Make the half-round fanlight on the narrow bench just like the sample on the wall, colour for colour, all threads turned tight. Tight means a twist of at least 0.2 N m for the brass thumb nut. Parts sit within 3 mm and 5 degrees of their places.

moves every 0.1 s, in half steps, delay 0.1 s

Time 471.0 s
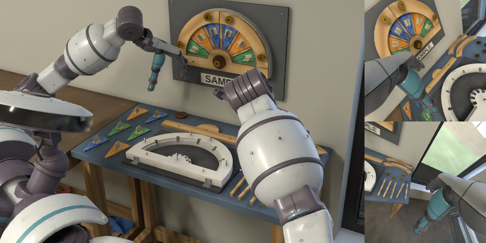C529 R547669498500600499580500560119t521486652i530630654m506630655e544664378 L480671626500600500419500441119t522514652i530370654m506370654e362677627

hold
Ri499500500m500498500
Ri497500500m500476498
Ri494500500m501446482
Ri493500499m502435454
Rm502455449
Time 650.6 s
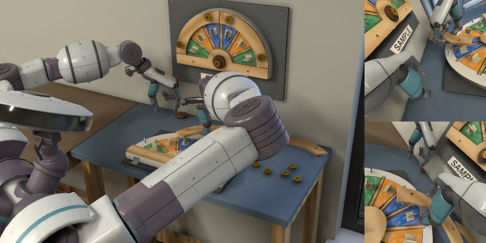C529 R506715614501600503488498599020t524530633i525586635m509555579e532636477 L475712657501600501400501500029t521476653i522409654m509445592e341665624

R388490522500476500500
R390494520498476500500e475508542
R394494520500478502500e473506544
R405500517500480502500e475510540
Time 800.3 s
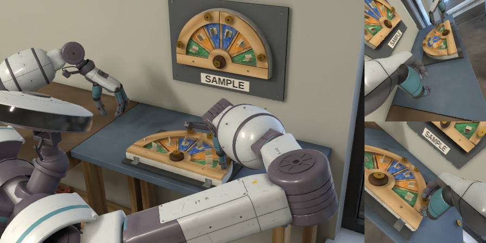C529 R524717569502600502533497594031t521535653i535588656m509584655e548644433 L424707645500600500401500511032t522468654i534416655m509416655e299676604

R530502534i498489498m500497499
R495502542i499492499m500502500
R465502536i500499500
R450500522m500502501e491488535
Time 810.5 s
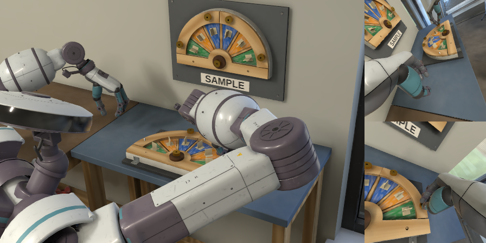C529 R523714572502600501584498554000t519551653i534566655m509575655e542635450 L424706644500600501401500511032t522468654i534416655m509416655e299676605

hold
hold
hold
hold
R502508496498518502500
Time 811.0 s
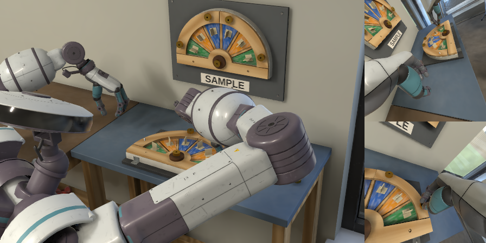C529 R523714572503600501588497547000t518552653i534566655m509576655e541634453 L424706644500600501401500511032t522468654i534416655m509416655e299676605

R502508496498534502500
R500508496498544502500e483494545
R500508496496544502500e481492547
R500508494496544502500e483496543
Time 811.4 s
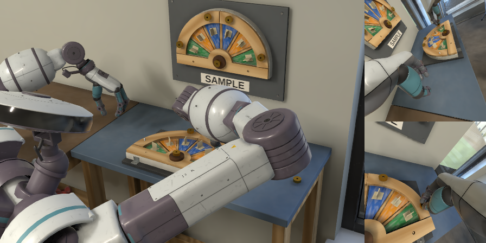C529 R523714573502600501594497534000t517552652i534565655m509576655e539634459 L424706644500600501401500511032t522468654i534416655m509416655e299676605

R500508494498544502500e483502545
R501508492498544502500e483504543
R501508492496544502500e485506539
R501508492496544502500e485510541
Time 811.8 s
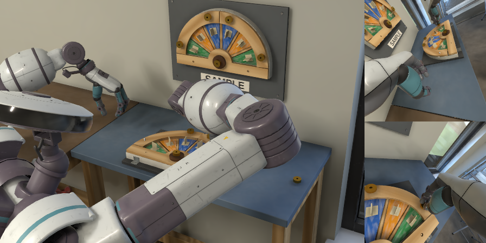C529 R523714573502600501600498501000t514552652i533564654m509577655e536633467 L424707645500600501401500511032t522468654i534416655m509416655e299676605

R499508492496542502500e485508537
R499508490496528502500
hold
hold
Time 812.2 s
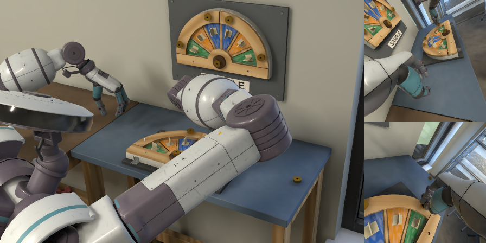C529 R523714574502600500597498476000t512553651i533562654m509577655e533634474 L424707645500600501401500511032t522468654i534416655m509416655e299676605

hold
hold
R500498498500500500500
hold
hold
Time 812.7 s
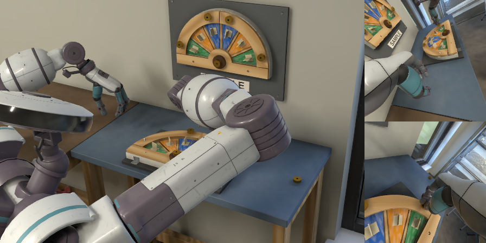C529 R523714574502600500597498476000t511553651i533562654m509577655e533634474 L424707645500600501401500511032t522468654i534416655m509416655e299676605

hold
R500500500500500500500
hold
hold
hold
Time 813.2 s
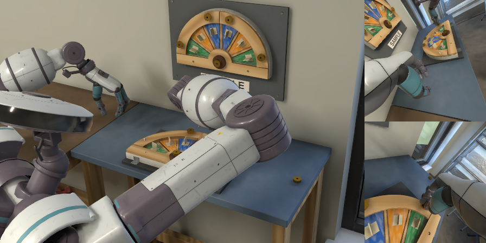C529 R523714574502600500597498477000t511553651i533562654m509577655e533634474 L424706644500600501401500511032t522468654i534416655m509416655e299676605

Rt513524490
Rt512520492i498493496m499485493
Rt511506497i500502499m500491496
Rt509491501i501511501m500498498
Rt508487502i501511501m500499499
Rt506487502i500512501
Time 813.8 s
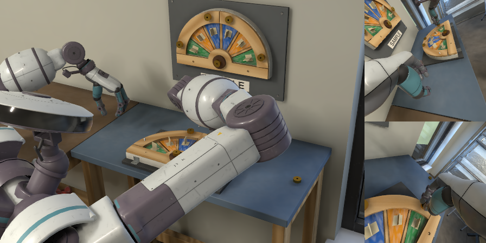C529 R524714574502600500597498477000t517550651i533566653m509577655e533634474 L424706644500600501401500511032t522468654i534416655m509416655e299676605

Rt502493502i500506501
Rt501498501i500502501
hold
R502490496498498500500t500497500i500503500m500503500 L490490501
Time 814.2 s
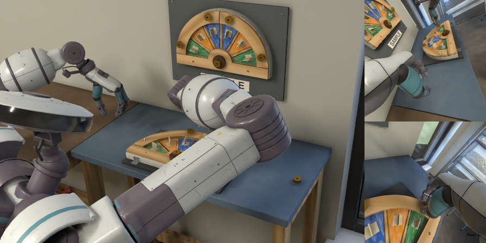C529 R523714574502600500597498476018t522539654i534577655m509577655e533634474 L424706644500600501401500511032t522468654i534416655m509416655e299676605

R509476489496494502500t500493499i500507499m500507499 L472474502500498500500
R530472480498474500500i500507500m500508500 L444454504500496500500
R556482478500450500500t500496500m500504500e534490414 L417440504500496500500
R576494475500432500500e544502391 L401432505500494500500
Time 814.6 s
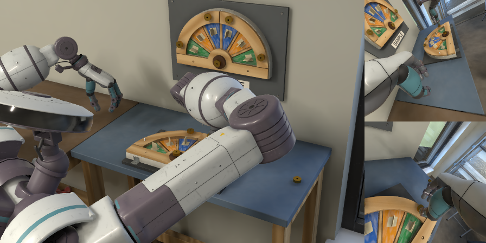C529 R526711572502600498599498484029t522533653i534582654m509583654e534632470 L419702645500600501400500510032t522468654i534416655m509416655e296677602

R586504476502422500500e547516377 L391430506500494502500e459512459
R588510476502418500500e548530369 L391434508500494502500e461510463
R590512476502418500500e541538373 L399438507498494502500
R590512476504418500500e535546378 L415448506498494502500
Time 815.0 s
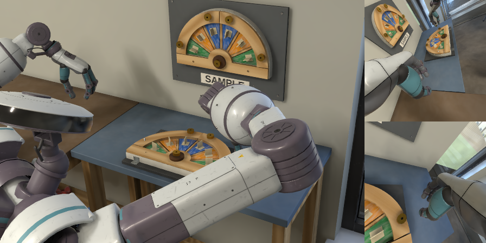C529 R544711567502600498591499542032t521532653i534584655m509584654e543635447 L395686647501600501400501505032t522468654i534416655m509416655e287680594

R588512476504420500500e528550390 L431462505
R584510478504426500500e517534411 L452482504500498502500
R574510481504434500500e512536439 L476500502500498502500
R567506485504438500500e511540455 L490512501
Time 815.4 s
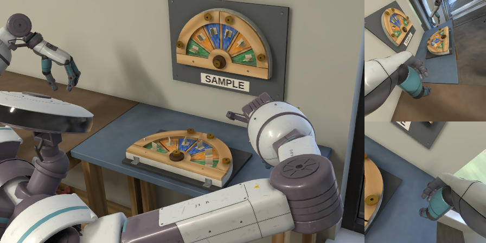C529 R561714562503600499556499583032t521532653i534584655m509584654e548642427 L382679647501600501400501503032t522468654i534416655m509416655e283683590

R563510487504442502500 L498512502
R565516485504444502500
R557522486502450502500
R545536489502462502500
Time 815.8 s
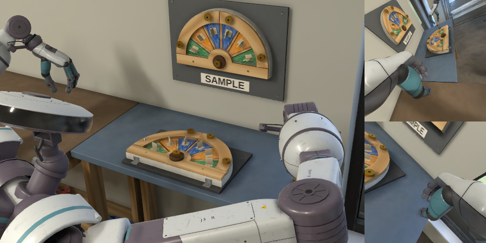C529 R573716560502600501518499598032t521532653i534584655m509584654e550652421 L382681647500600501400500502032t522468654i534416655m509416655e282683589

R527542494502476500500
R514538497500488500500
R504522498
R500510500
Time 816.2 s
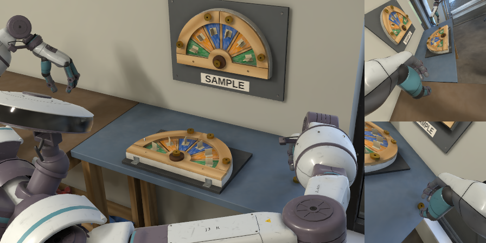C529 R578723558501600501502499600032t521532653i534584655m509584654e552662421 L382681647500600501400500502032t522468654i534416655m509416655e282683589

hold
hold
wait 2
R500512500
R500522498500502500500
